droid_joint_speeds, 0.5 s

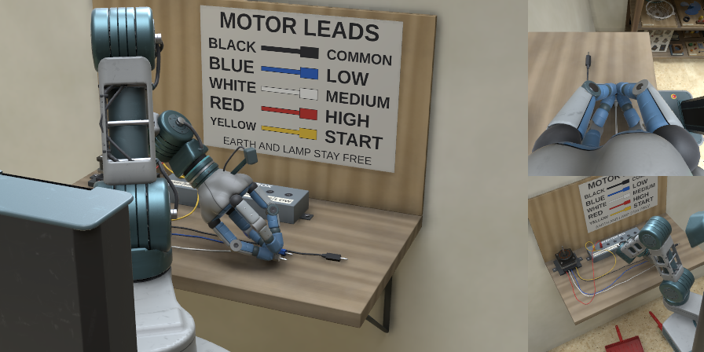R joints -35 4 15 137 57 40 -138, 445 -24 43, 1 -75 -67, -71 47 -53, 5, tips 0 -9 158, 11 0 159, 0 15 160, -15 0 161. Torso joints 518. Camera -833 -554 719, 86 36 -37, 39 -92 0

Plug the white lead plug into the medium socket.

[0.23, 0.07, -0.51, -0.29, -0.24, 0.42, -0.46, 1.00, 0.000, -0.002, -0.001, 0.002, 0.000, -0.001, 0.000, 0.000, 0.000, 0.000, 0.000, 0.000, 0.000]
